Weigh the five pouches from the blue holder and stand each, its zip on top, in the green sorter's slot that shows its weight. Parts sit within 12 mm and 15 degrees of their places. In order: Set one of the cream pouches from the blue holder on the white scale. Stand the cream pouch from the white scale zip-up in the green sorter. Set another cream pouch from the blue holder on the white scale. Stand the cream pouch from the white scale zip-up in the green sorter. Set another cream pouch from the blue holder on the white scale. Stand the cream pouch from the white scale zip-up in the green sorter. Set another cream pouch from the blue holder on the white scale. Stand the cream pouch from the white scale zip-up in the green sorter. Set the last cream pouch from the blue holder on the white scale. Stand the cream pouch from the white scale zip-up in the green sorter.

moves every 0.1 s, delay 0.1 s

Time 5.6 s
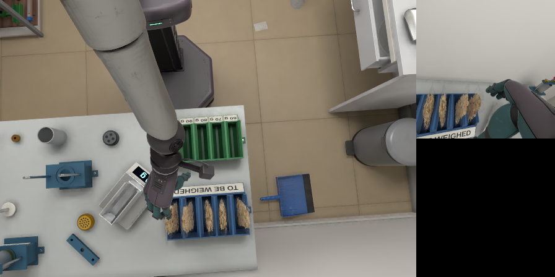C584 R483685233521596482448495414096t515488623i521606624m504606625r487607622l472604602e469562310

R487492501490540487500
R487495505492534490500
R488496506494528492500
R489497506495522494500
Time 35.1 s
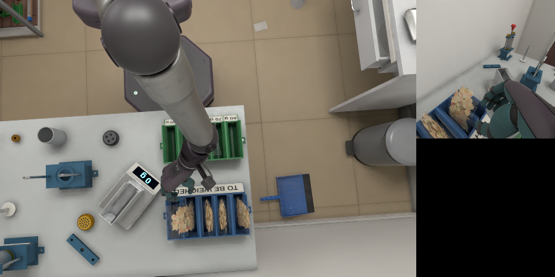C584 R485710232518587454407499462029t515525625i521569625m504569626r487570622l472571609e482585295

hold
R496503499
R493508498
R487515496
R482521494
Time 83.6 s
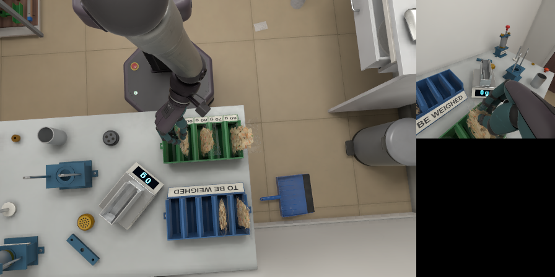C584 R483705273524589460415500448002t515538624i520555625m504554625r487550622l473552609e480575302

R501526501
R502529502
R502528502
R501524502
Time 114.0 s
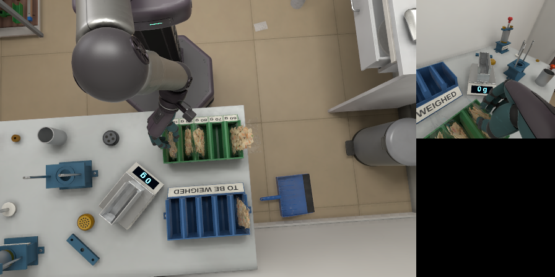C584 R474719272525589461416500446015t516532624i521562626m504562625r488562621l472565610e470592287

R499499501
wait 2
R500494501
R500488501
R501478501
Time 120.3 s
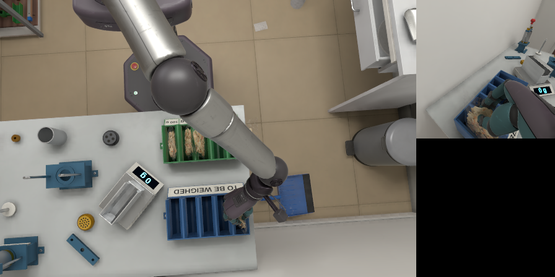C584 R529720212518587454407500463004t515537624i521554626m504557625r487552622l472553610e490619288

R499495501i499496499l500498500
R499492501t501505499m500499500r500498499
R499489501i499495499m500499500
R500481501t501506498i500495498
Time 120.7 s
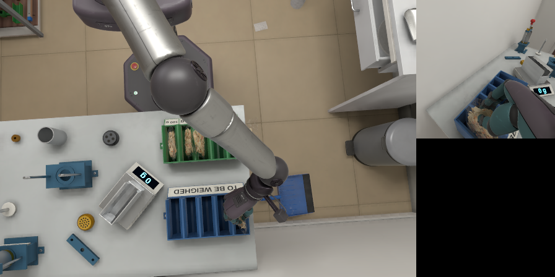C584 R529719212518587454407499463002t515537624i521553626m504556625r487550622l472551610e490618288

R500472501m500498500r501498500l500499500
R500460500t501507498i500495498
R500452501
R500451501
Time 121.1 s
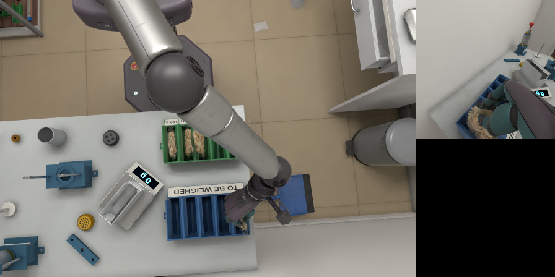C584 R530714212518587454407500462001t515537624i521553626m504554625r487549622l472551610e489613288

R500456502
R499466501
R499476500
hold
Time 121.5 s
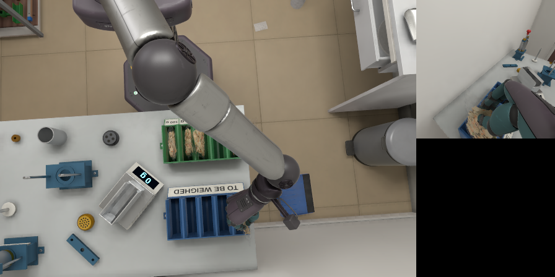C584 R530700212518587454407500462001t515537624i521553626m504554625r488549622l472550610e486603289

R499493501
hold
hold
hold
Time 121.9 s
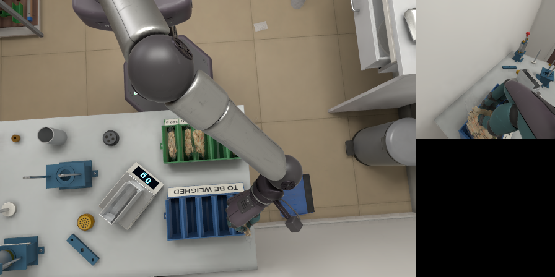C584 R530695212518587454407499463001t515537624i521553626m504554625r488549622l472550610e486601289

hold
R496493502
R491486502500501500500
R482474504500503499500
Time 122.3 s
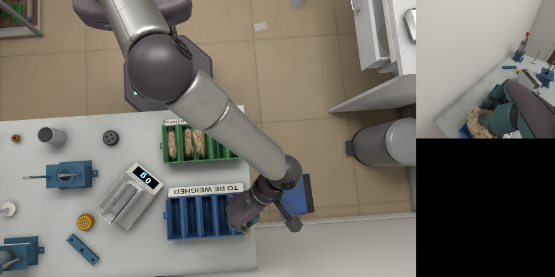C584 R530695212518587454407499462001t515537624i521553626m504554625r488549622l472550610e485601289

R473466505500505499500
R461464507500507500500
R452468508500508500500
R441478510500510500500
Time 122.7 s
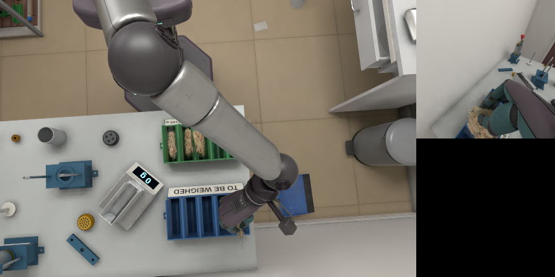C584 R524688213517587453406500466001t515537624i521553626m504554625r488549622l472550610e480592290

R433488511500511500500
R427494512500512500500
R425497512500513500500
R424498512500513500500
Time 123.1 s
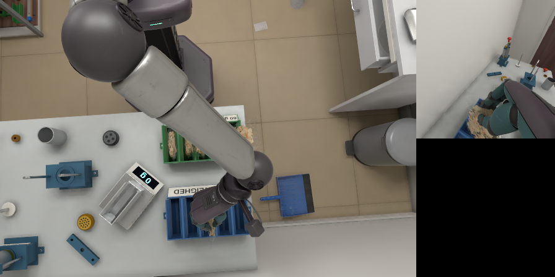C584 R506681215512587452403500476001t515537624i521553626m504554625r488549622l472550610e470582292

R424499513500513500500
R423499513500513501500e472483507
R423499513500513501500e473484508
R423499513500513500500
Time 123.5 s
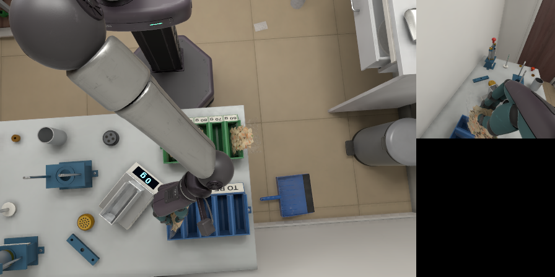C584 R479681219505587450400500491001t515537624i521553626m504554625r488549622l472550610e459576294

R424499512500514500500
R424499512500513500500
R426500512501513500500
R432500511501512500500
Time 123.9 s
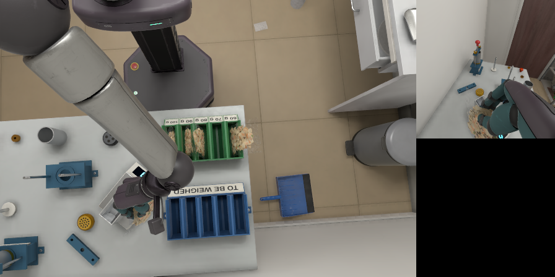C584 R458681222498586450400500504001t515537624i521553626m504554625r488549622l472550610e450572296

R440500510500511500500
R450502509500509500500
R460504507500507500500
R472505505
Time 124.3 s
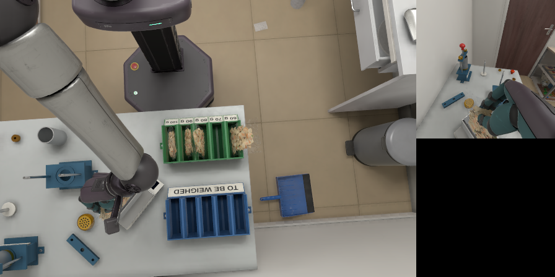C584 R437681225492587451401500516001t515537624i521553626m504554625r488549622l472550610e443570298

R482506504500503500500
hold
R495502502
hold
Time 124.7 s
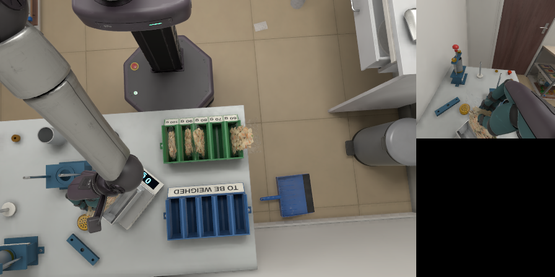C584 R428683226489587452402500521001t515538624i521553626m504554625r488549622l472550610e440570298

hold
hold
hold
R501501501
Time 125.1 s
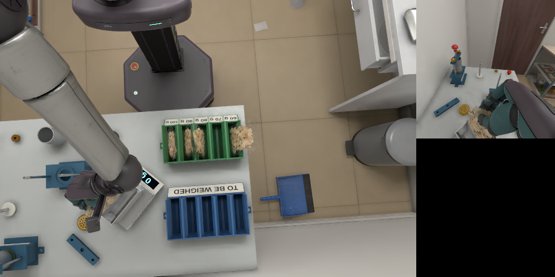C584 R427683226489587452402500522001t515538624i521553626m504554625r488549622l472550610e440571298

R502504500500499500500
R503510500
R503516500500498500500
R502519499
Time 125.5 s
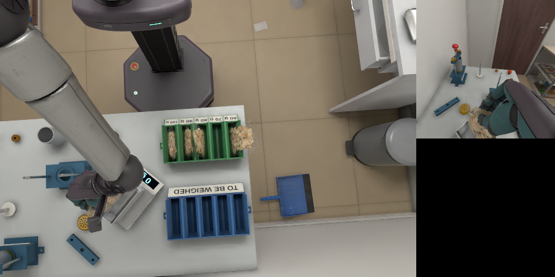C584 R428685226489587452402500521001t515538624i521553626m504554625r488549622l472550610e440571297

R500519498
R498518498
R497517498
R497517498
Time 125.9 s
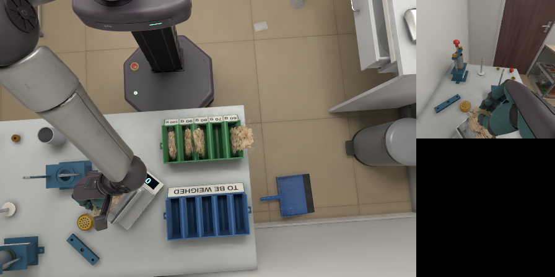C584 R428691225490587452402500520001t515538624i521553626m504554625r488549622l472550610e441575293

R497517498
R498519499
R498522499
R499527501
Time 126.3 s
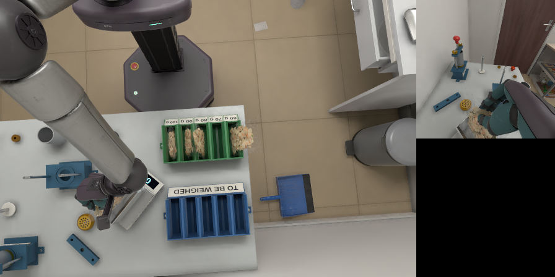C584 R427697225490587452402500520001t515538624i521553626m504554625r488549622l472550610e441580290

R499529501
R500528502
R500523502
R499515503t500496500i500504500m500508501r498509502l497509502
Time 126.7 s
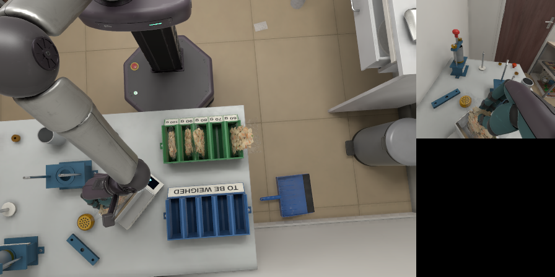C584 R427705224490587452402500520001t515538624i521553626m504554625r488549622l472550610e442586287

R497507503t500480502i500521502m499523502r498528502l498523503
R496502503500501500500t500468500i500531500m500533500r499539500l500537499
R496499504500502500500t500472500m500525499r500528498l502526498
R496498504500503500500i500517498m500514499r502513498l501515497
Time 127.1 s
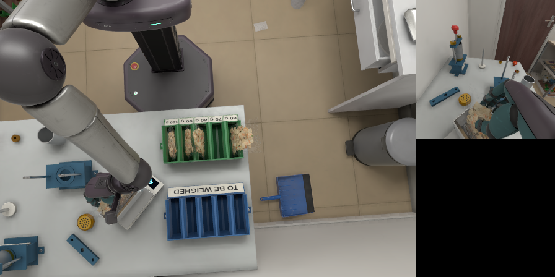C584 R427709225490587451402500520038t515520626i521572628m504575627r486574624l470574613e442589285

R497497504501504500500r501505498l502508498
R497497505501505500500m500502500r501503499
R497496505501505499500
R497496505501506499500
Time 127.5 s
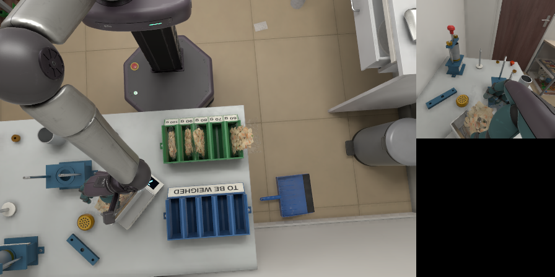C584 R426709226488587453403500524069t515504625i521588626m504589626r487589622l472590609e442589285

R497496505502506499500
R497496505502506500500
R497496505502506500500
R497497504501505500500
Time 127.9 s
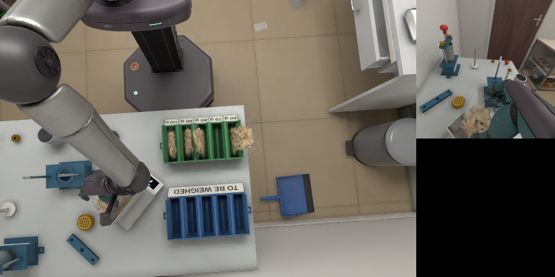C584 R425708227486588455405500530070t515504625i521589626m504589626r488590622l473590609e441588286

R497497504
R497498503500502500500
hold
hold
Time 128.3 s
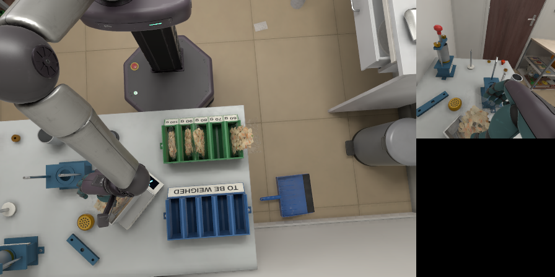C584 R424707228484588456406499534070t515504625i521589626m504589626r488590622l473590609e440588286

hold
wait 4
R502499499t500502500i500498500m500498500r500497500l499499500
R504500497t500511500i500488500m500488500r500488500l499489500
R506501495t500511500r500488500
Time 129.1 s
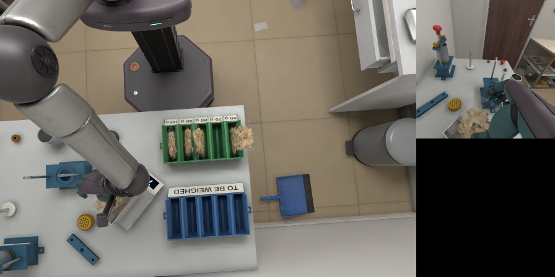C584 R424707229483588456406499535070t515504625i521589626m504589626r488590622l473590609e440588286

R507502494t500511500i500489500m500488500r500488500l500492499
R507504493t500510500i500489500m500488500r500489500l500491499
R506505492t500510500i500494500m500494500r500495500l500495500
R505505492t500501500r500494500l500494500
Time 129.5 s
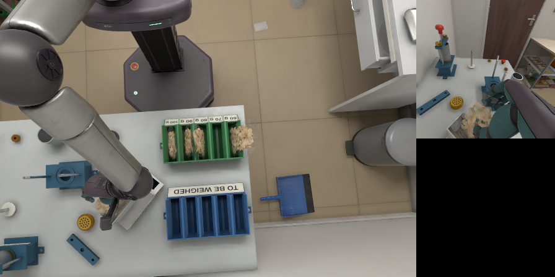C584 R426707227483588456406499534044t515516625i521575626m504576626r488575622l472578609e441590285

R505505492t500504499i500496499m500497499r500492500l500492500
R506505492t500503500i500498500m500498500r500498500l500498500
R507504493t500505499i500498499m500498499r500497500l500497500
Rt500506499i500497500m500498500r500498500l500498500
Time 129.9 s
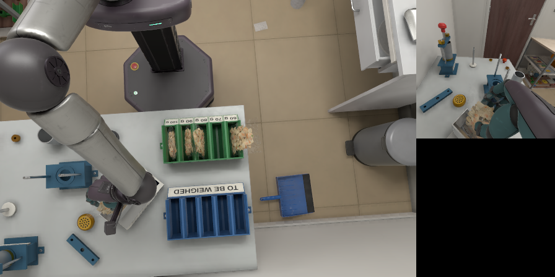C584 R428709224483589457406499535030t515524624i521568625m504569625r488566622l472568609e442593283

Rt500501500i499500500m500499500r500502500l500502500
Ri500501500m500500501
Rt500503501i500496500m500495500r500495500l500495500
Ri500496500r500495500l500495500
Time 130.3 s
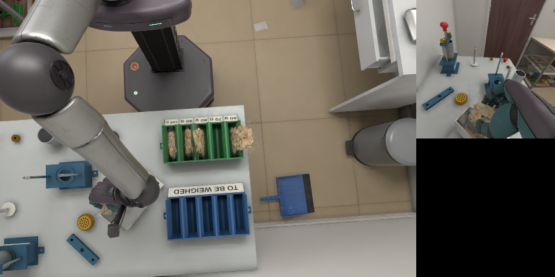C584 R429710222483588456406499535025t515527624i521567625m504567625r487566622l472568609e443594283

Rt500505500m500494499r500494500l501495500
Rt500505500i500496500m500495500r500494500l501495500
Rt500505500i500496500m500495500l500495500
Rt500505500i500496500m500496500
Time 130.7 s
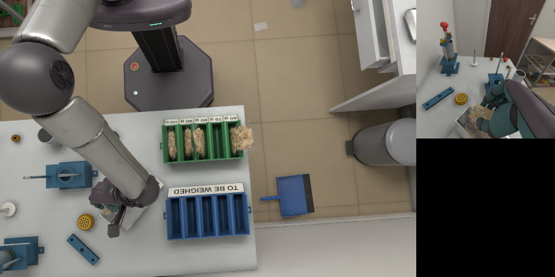C584 R429710222483588456406499535015t515532625i521563625m504561625r487560622l473563609e443594283

Rt500504500i500496500m500497500
Rt500503499i500499500m500499500r500497500l500496500
Rt500507498i500497499m500498499r500496500l500496500
Ri500497499m500498499r500496500l500496500
